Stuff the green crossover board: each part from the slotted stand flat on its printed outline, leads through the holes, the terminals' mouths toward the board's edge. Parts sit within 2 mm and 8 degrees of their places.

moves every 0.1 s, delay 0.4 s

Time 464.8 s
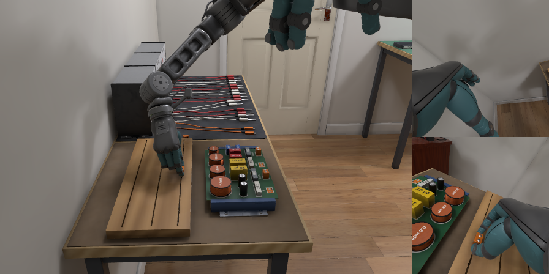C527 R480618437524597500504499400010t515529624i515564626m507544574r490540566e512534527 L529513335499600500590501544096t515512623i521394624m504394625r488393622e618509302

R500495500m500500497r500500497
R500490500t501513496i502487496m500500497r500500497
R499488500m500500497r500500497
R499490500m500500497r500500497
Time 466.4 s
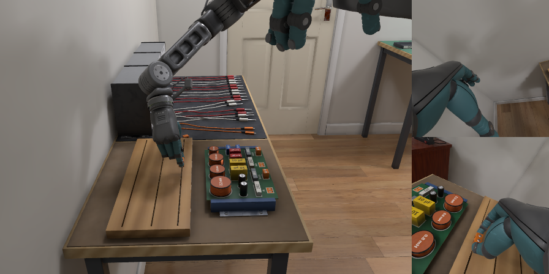C527 R481609436524597500504499400007t515531624i516562625m507545563r490542557e511530531 L529513335499600500590501544096t515512623i521394624m504394625r487393622e618509301

R553500480
R552500480499501500500
R552500480
R554500480
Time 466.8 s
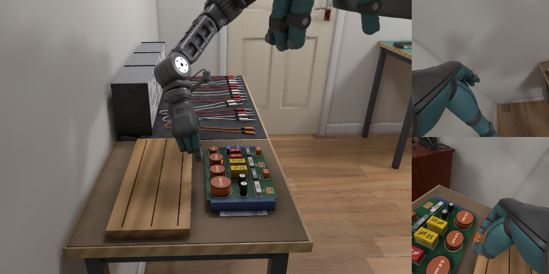C527 R498605430524597500504499400007t515531624i516562625m507545563r489543556e512529534 L529513335499600500590501544096t515512623i521394624m504394625r487393622e618510301

R551501480
R542509484
R531518489499501500500
R517521494
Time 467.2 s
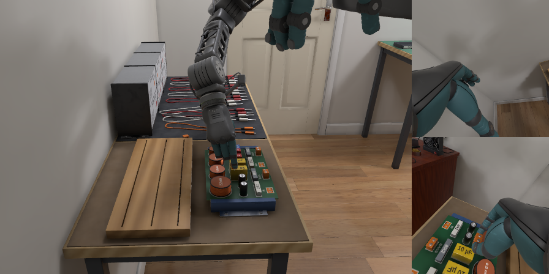C527 R519605422524597499502498400007t515531624i516562625m507545563r489543556e516534532 L529513335499600500590501544096t515512623i521394624m504394625r487393622e618510301

R507518498
R500511500
R499506500
Rt502513497
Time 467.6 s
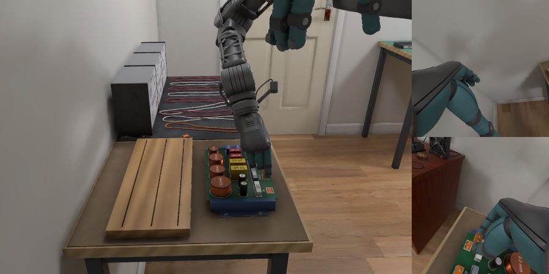C527 R535609417524597498501498400007t515531624i516562625m507545563r489543556e520541529 L529513335499600499590501544096t515512623i521394624m504394625r487393622e618510301

hold
hold
hold
R499500500501500501500
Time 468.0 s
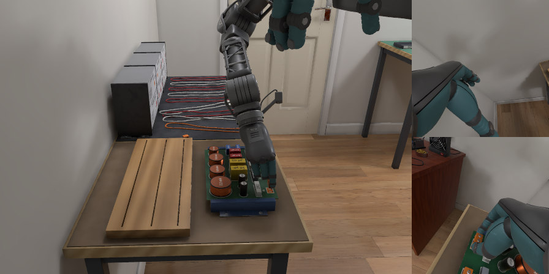C527 R535614416524597498501497400007t515531624i516562625m507545563r489543556e521542528 L529513335499600500590501544096t515512623i521394624m504394625r487393622e618510301

R499501500501501501500
hold
R500502500
R500502500
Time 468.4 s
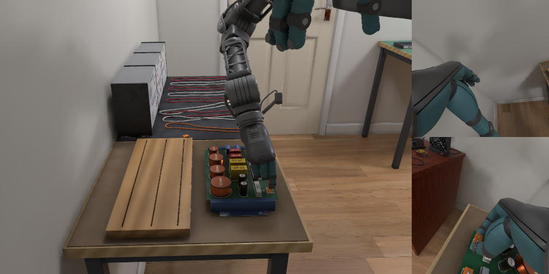C527 R535614416524597498501498400007t516531624i516562625m507545563r489543556e521542528 L529513335499600500590501544096t515512623i521394624m504394625r487393622e618510301

R500503500
hold
R500502500
R500502500
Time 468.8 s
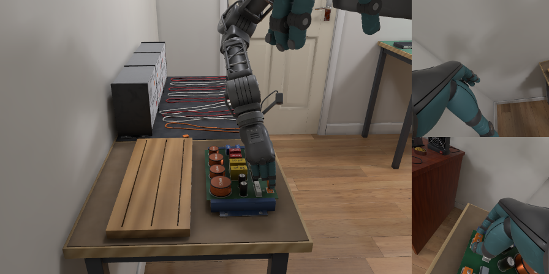C527 R535614416523597498500498400007t516531624i516562625m507545563r489543556e521543528 L529513335499600500590501544096t515512623i521394624m504394625r487393622e618510301

R500502500
hold
hold
hold
